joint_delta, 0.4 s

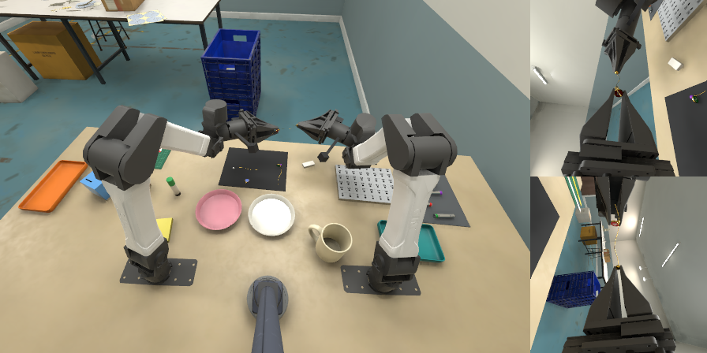R joints 5 31 123 -78 34 93, 487 -93 167, 46 88 13, -18 -5 98, 6. L joints 21 19 122 -40 49 90, 454 -7 174, 46 -88 -14, -17 7 -98, 14. Camera -86 3 638, 61 2 -80, 4 -100 0

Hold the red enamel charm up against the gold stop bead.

R530500500499500500497 L500500500501494434499
